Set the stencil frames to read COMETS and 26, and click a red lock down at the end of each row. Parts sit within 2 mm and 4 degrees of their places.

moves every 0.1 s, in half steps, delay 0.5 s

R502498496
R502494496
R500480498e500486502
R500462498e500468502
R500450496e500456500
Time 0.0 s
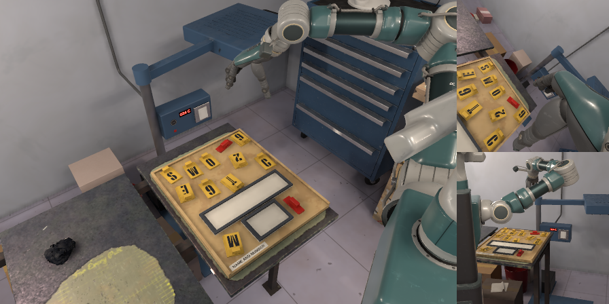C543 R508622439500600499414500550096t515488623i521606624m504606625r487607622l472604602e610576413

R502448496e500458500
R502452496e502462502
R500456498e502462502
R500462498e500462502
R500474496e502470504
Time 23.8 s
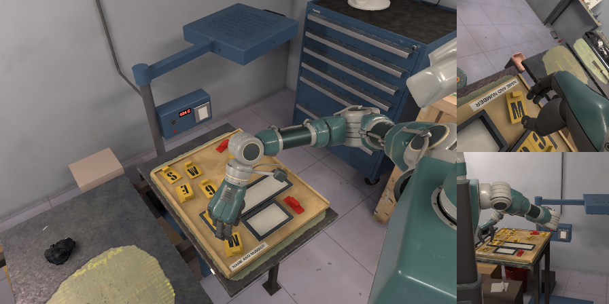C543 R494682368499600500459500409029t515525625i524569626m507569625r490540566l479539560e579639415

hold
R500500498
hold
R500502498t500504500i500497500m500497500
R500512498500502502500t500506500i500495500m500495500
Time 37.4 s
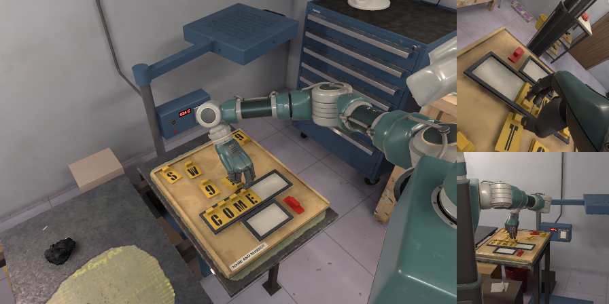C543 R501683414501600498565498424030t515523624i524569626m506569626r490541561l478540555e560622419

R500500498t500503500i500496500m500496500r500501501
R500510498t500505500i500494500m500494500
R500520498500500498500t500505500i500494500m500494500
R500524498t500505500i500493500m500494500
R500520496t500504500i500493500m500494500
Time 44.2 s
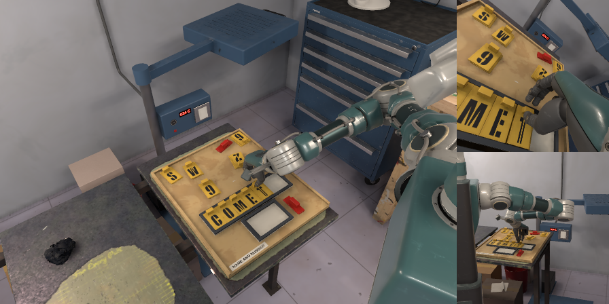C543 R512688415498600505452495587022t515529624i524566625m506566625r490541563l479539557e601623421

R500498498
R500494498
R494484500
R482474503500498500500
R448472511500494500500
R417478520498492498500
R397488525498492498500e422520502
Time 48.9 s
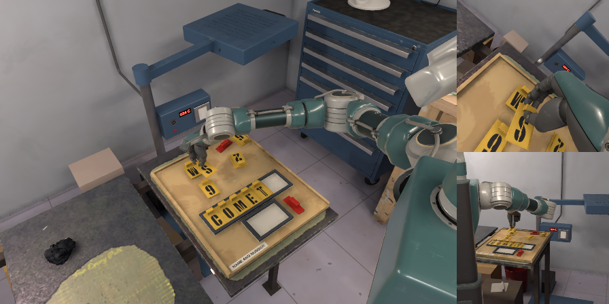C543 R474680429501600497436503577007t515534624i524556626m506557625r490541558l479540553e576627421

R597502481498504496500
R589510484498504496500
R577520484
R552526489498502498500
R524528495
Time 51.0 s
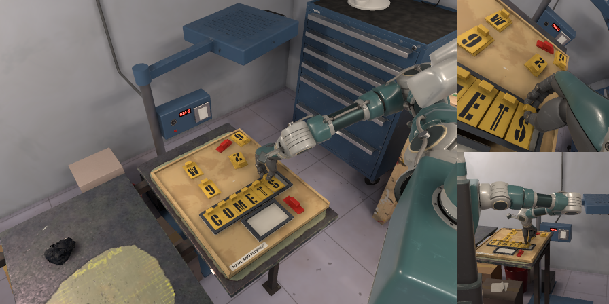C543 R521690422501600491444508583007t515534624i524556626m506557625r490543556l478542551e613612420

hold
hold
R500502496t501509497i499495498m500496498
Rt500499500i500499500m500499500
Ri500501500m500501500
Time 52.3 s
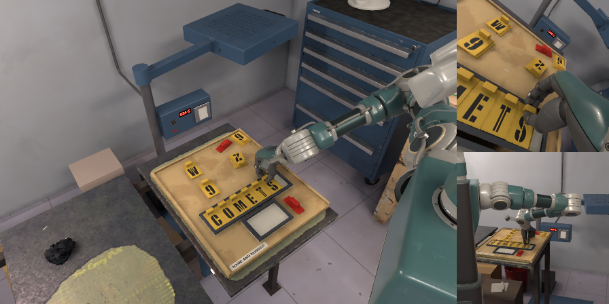C543 R520691421496600497444500583012t514532624i524558626m506559625r490543556l478542551e612614420

R487490513502430500500t500501500r500500502
R487498513502436500500r500500502l501499503
R487498511502440502500
R489498511502442502500r500500501l500500501
R491498510502444502500
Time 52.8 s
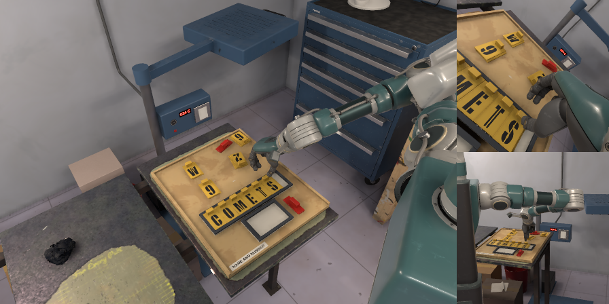C543 R518683423497600498421499562030t515524624i524570625m506569625r490540563l478540555e616607420

R490498508502444502500
R488498509504440500500
R486498509502436500500e464522510
R485498511502432500500
R483498513502418500500
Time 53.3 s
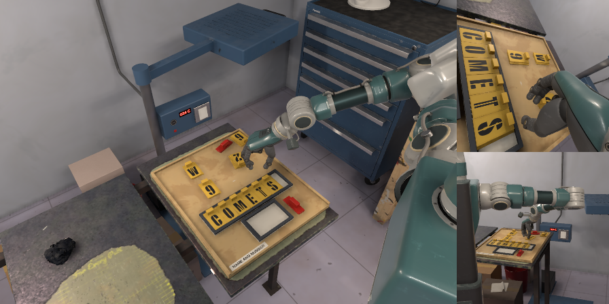C543 R515683427498600498400498505029t515525624i524569625m506569625r490541566l478539559e616606420

R483500515502406500500
R479498519502402502500
R479498519502400500500e380532502
R481500517504400498500e368516499
R481500517504404498500
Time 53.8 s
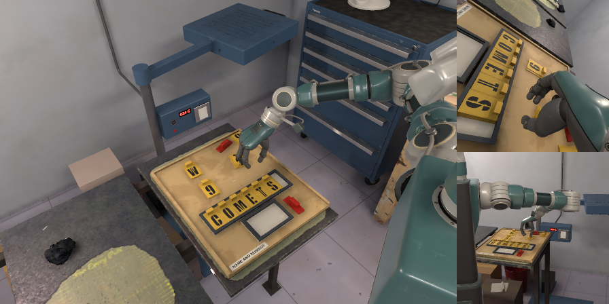C543 R511683431499600499416499446029t515525624i524569625m506569625r490541566l478539559e605613423

R483502517504410498500
R487506515504420498500
R493512510502442498500
R496516506502466498500
R500510502504486498500
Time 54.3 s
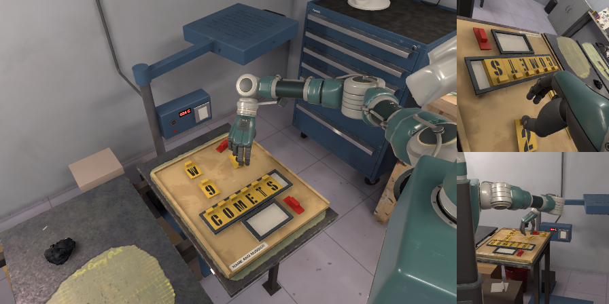C543 R505683436499600499490499400029t515525624i524569625m506569625r490541566l478539559e573621423

hold
R502500498502500500500
hold
R502498496
R502498496
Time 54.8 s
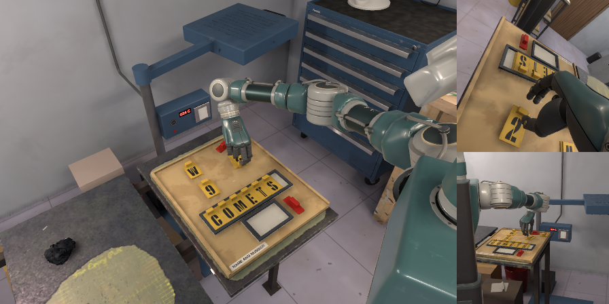C543 R502686439500600499535499406029t515525624i524569625m506569625r490541566l478539559e556621418

hold
R502502496t500503500i500496500m500497500
R502512498t500504500i500495500m500496500
R502520500t500504500i500495500m500496500
R500522498500500498500t500504500i500494500m500496500
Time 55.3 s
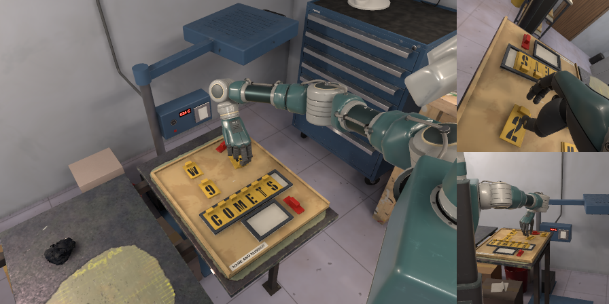C543 R503686439500600500535500406029t515525624i524569625m506569625r490541566l478539559e556621418

R500518498t500504500i500495500m500496500
R502510496t500504500i500494500m500496500
R504504496t500504500i500494500m500495500
Rt500504500i500494500m500495500
Rt500504500i500499499m500495500
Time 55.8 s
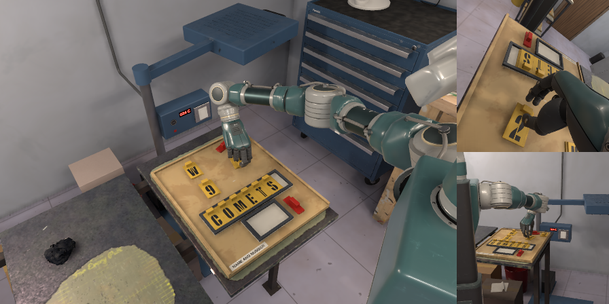C543 R503689440500600500535500406021t515529624i524564626m506565625r490541566l478539559e555622418

Rt500499500m500495500
R500494498t500505498i499495498m500499499
R502480498t501511496i498491498m500496497r500500498l501501498
R502462490500508500500t501519494i498490497m500494496r500500497
R505448472500536500500l501501497e561484525
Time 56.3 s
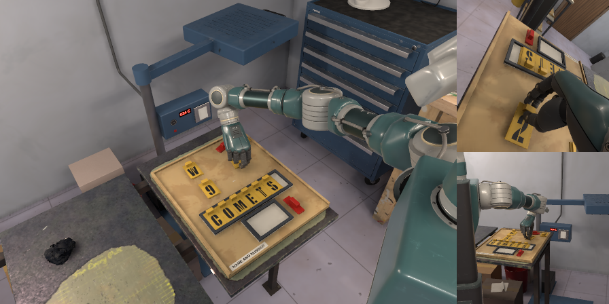C543 R503691440501600499535499406010t515533625i524557626m506558625r490541566l478539559e553623417

R508446454500566500500t502518494i498491497m499493497r500500497e600488531
R511464441500586498500r500500497l500500498e619498524
R509484433498598498500l500500498e623498516
R507494430498602498500r500500497l500500498
R507496430498600498500
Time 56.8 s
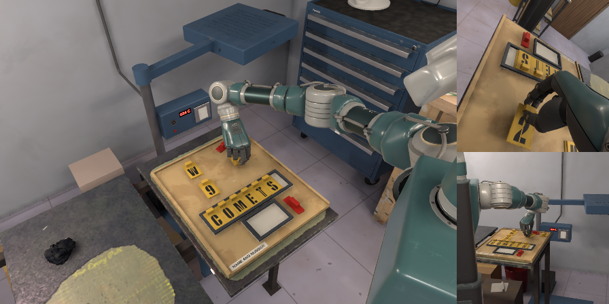C543 R502686439501600500530499405007t515534624i524555626m507557625r490541564l479540557e556622418

R507498434498596498500t503517494r500501497l500501498
R505500438498590498500
R505500446498580498500
R504500452500570498500r500501498l500501498
R504500454500564498500
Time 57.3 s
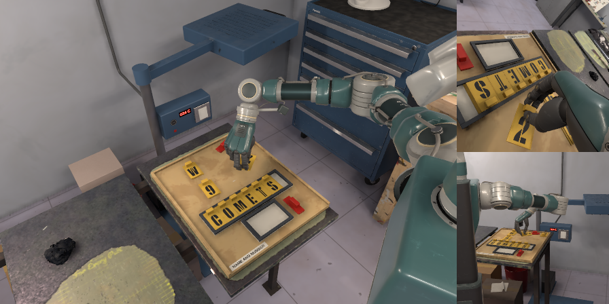C543 R505680421503600499443501418007t515534624i523555626m506557625r490541559l479540554e592618424

R504498454500562498500
R506498456500562496500
R504498458500562496500e506526494
R504500456502566496500e496544492
R506502450502574494500e478556493
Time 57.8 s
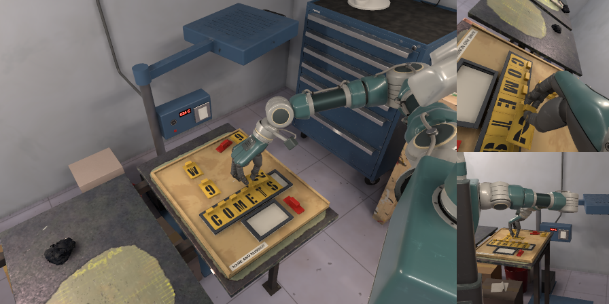C543 R507680408504600496403503474007t515534624i523556626m506557625r490542556l478542551e607612422

R503500448502582496500
R503506446504586494500
R505514446504582494500
R504524460502558494500
R503530478502530496500
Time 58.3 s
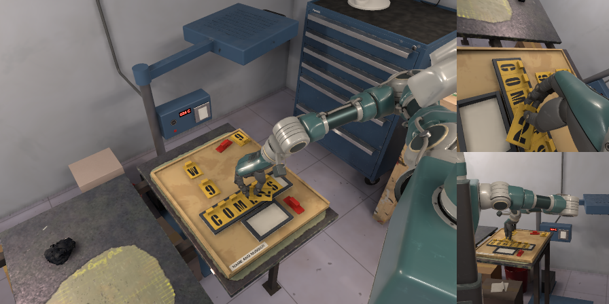C543 R508680396505600494406507533007t515534624i523556626m506557625r490542556l478542551e606619421

R502522492502512498500
hold
R502502498500500498500
hold
hold
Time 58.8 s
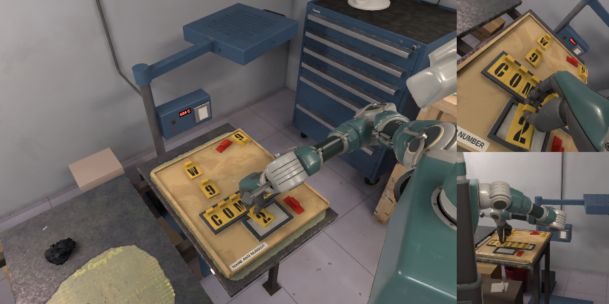C543 R509685385505600493440509580007t515534624i523556626m506557625r490542556l478542551e591639415

R498506496498506510500
R498514496497512516500
R500516496499508512500
R500512498
R498508500502500502500
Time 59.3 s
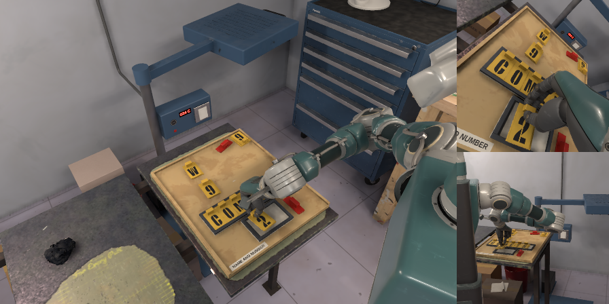C543 R509686385506600493442509581007t515534624i523556626m506557625r490542556l478542551e591639415

R498504500502500502500
R500502496506500506500
R502502494510500507500
R500502492510500507500
R498502492
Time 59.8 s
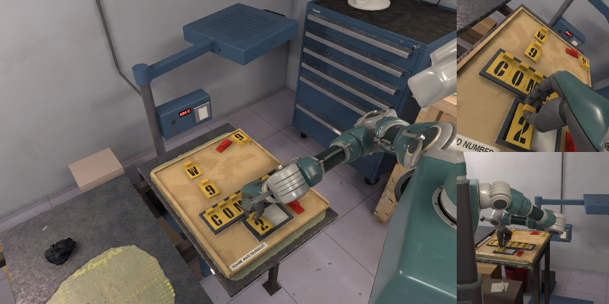C543 R509689385497600491446506584007t515534624i523556626m506557625r490542556l478542551e593641414

R498500494502500502500
R500500496
hold
hold
R500500496t501509497i499495498m500496498
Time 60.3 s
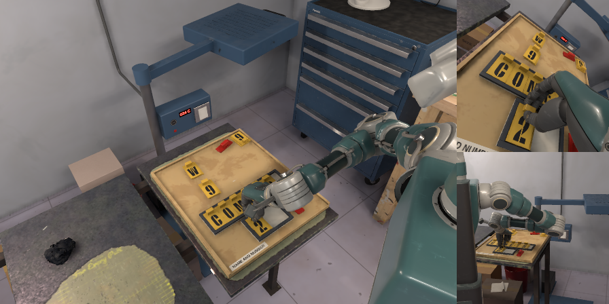C543 R508690385492600498446497584007t515534624i523556626m506557625r490542556l478542551e594643413

R500502496t500499500i500499500m500499500
Ri500501500m500501500
Rt500499500i500502500m500502500
R500500496t500498500i500502500m500503500
R500496498t501497500i500503500m500503500
R500482500t501490500i500511499m500509500r500500503l500499503
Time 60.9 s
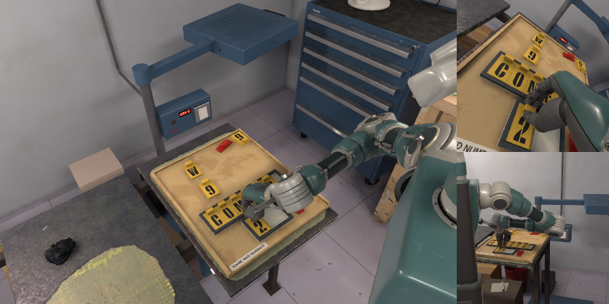C543 R508690384491600498446497584007t515534624i523556626m506557625r490542556l478542551e594643412

R500466508m500509500r500499503e499478514
R502462540502500498500t500496500r500498507l501498506
R502466576502498498500r500499505l501499503
R501478598500496498500l501498503
R499490606500496496500r500500502l501499503
R499498608502496496500r500500502
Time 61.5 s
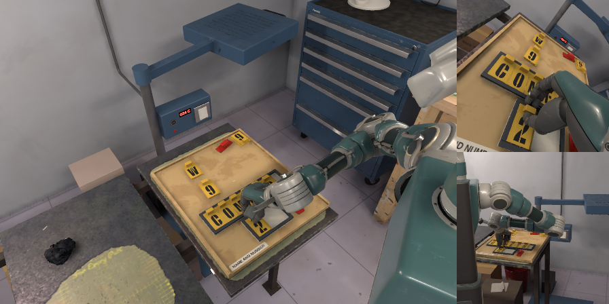C543 R508689384491600498446497584018t515529624i523561626m506562625r490542556l478542551e594643413

R499498608502496498500r500500502
R499498608502496498500r500500502l500500501
R499498608502496498500
R499498608502496498500e506472506
R499498606502496498500
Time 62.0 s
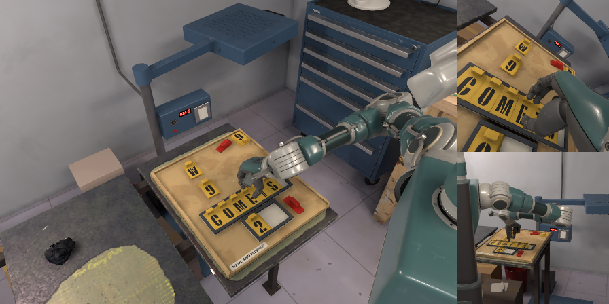C543 R508682408494600498443498582029t515525624i524569625m506569625r490540564l479539558e603627419

R499498606502496498500
R499498604502496496500
R501500600
R500506590500498498500
R501514564
